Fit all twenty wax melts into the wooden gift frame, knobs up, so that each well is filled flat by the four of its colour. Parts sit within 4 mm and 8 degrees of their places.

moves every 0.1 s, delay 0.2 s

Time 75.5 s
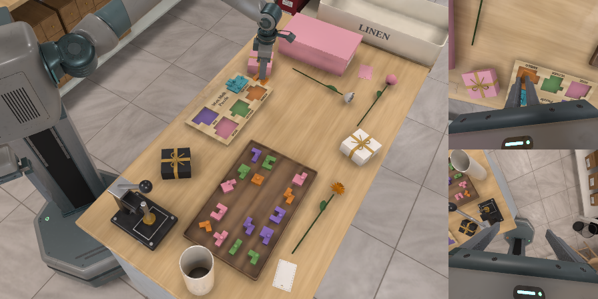C555 R388687342500600500411500455128e307638324 L538764522499600500488500401012e462667547

L499519503500496500500
L498513501500498500500
hold
hold
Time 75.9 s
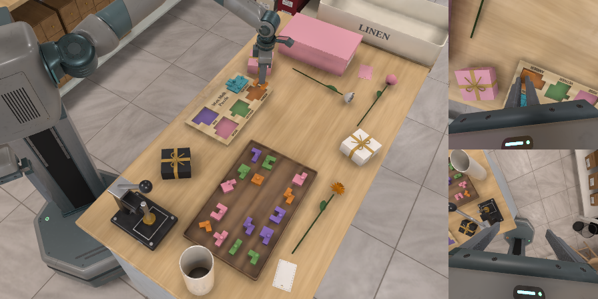C555 R388687342500600500411500455128e307638324 L539771524500600500494500400012e463669546

L499500500
hold
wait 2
L498500501
L498502501
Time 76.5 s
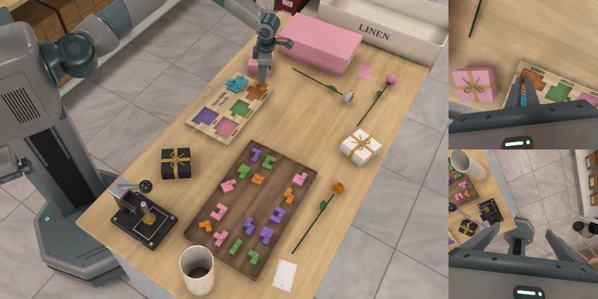C555 R388687342500600500411500455128e307638324 L539772524500600500495500400012e464670546

L498504501
L498505501
L499506501
L499506501
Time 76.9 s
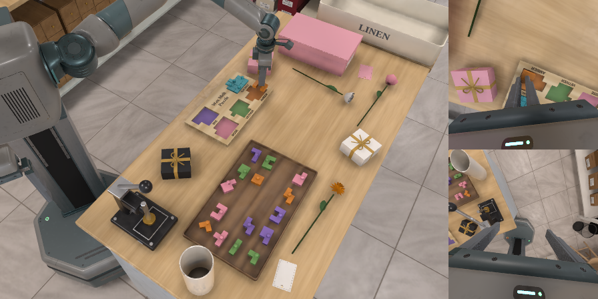C555 R388687342500600500411500455128e307638324 L539774524500600500495500400012e464670546

L499506500
L499506500
L498506500
L498507501
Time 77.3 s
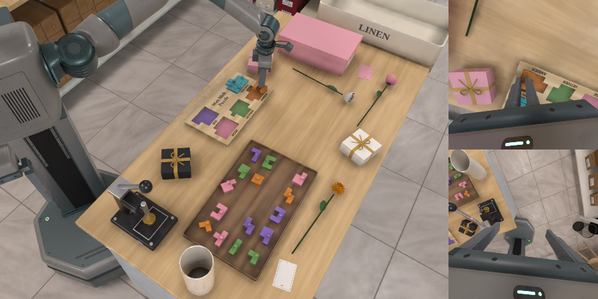C555 R388687342500600500411500455128e307638324 L539776524500600500495500400012e465671545

L498507501
L499505500
L499503500
hold
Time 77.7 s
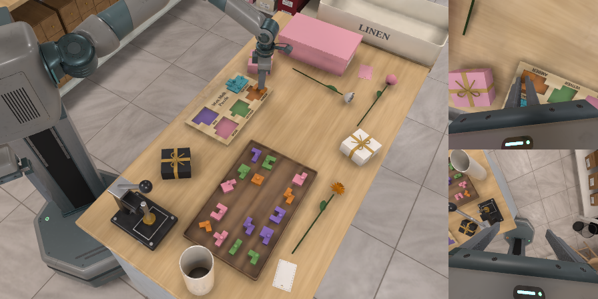C555 R388687342500600500411500455128e307638324 L539779524500600500495500400012e465672545

hold
L498500500500500500510
L498500500500500500508
L499499500
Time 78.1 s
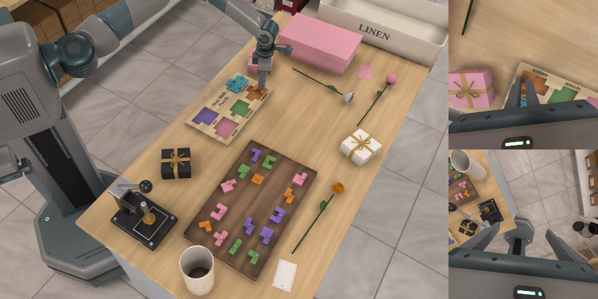C555 R388687342500600500411500455128e307638324 L539779524500600500495500400022e466672545

L499494501
L499486500
L498475496
L497466489500500499504
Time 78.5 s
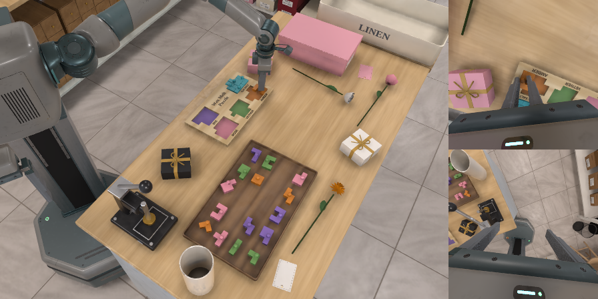C555 R388687342500600500411500455128e307638324 L539778524500600500495500400020e465671545

L496466473
L495472456
L494482441
L494490434
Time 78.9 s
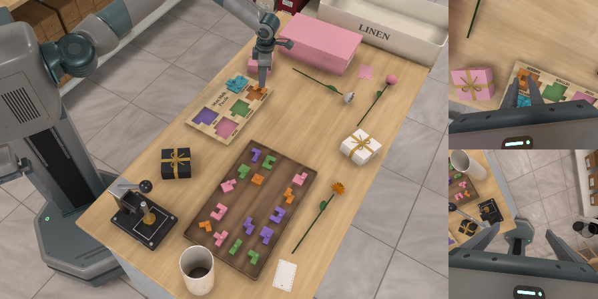C555 R388687342500600500411500455128e307638324 L538768517501600500495500400024e464667545

L493496431
L493498431
L492498430
L492498430
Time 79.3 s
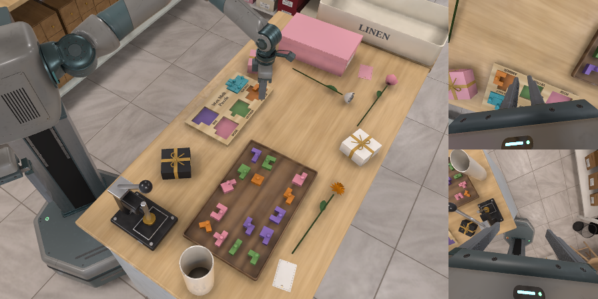C555 R388687342500600500411500455128e307638324 L536766495500600501495501400024e470668540

L492499430
L492499430
L492499430
L492499430
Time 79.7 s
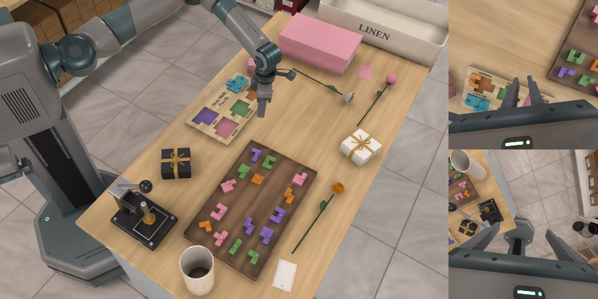C555 R388687342500600500411500455128e307638324 L534766473500600501495501400024e477673531

L492499429
L493499429
L493498431
L493498433
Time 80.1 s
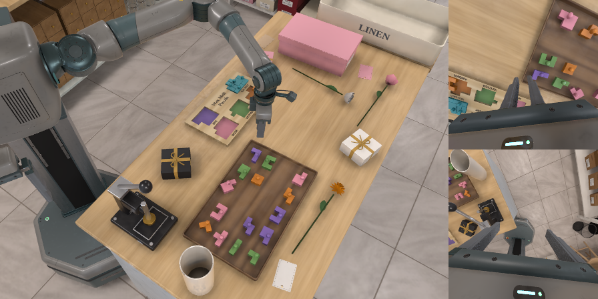C555 R388687342500600500411500455128e307638324 L532766450500600501495501400024e486682520

L493500437
L493502442
L494505450
L495509458
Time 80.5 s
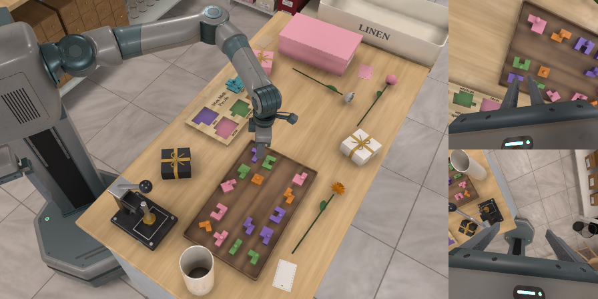C555 R388687342500600500411500455128e307638324 L531766429500600500495500400024e492693505

L496513469
L497516481
L498515491
L498512497
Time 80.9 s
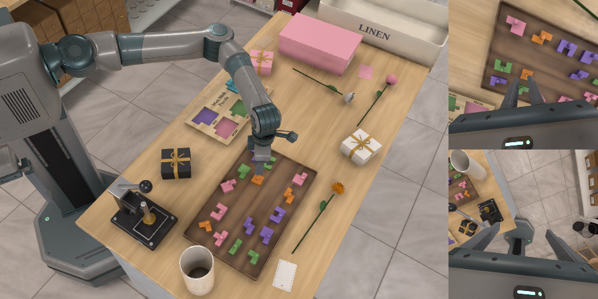C555 R388687342500600500411500455128e307638324 L530770418500600500495500400024e495700496

L498507499
hold
hold
hold
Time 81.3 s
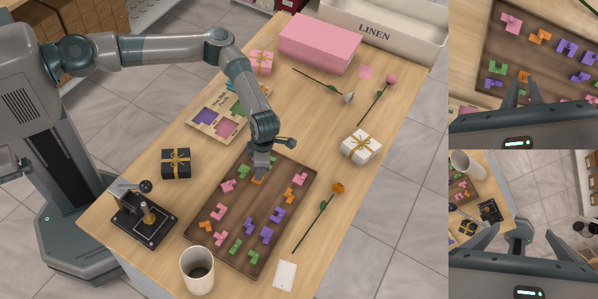C555 R388687342500600500411500455128e307638324 L530774417500600500495500400024e495701495

hold
L499501500
L499506500
L499511499500500500496
L499512499
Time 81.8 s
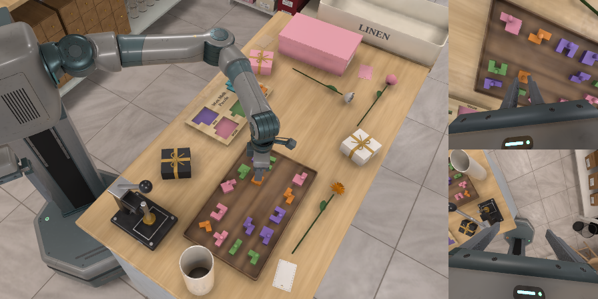C555 R388687342500600500411500455128e307638324 L530775416500600500495500400024e495701494

L499511500
L499508501
hold
L498501501
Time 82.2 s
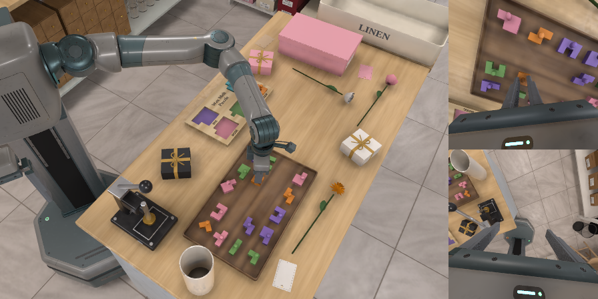C555 R388687342500600500411500455128e307638324 L530779416500600500495500400020e495703494

L498499500500500500488
L498499500
hold
hold
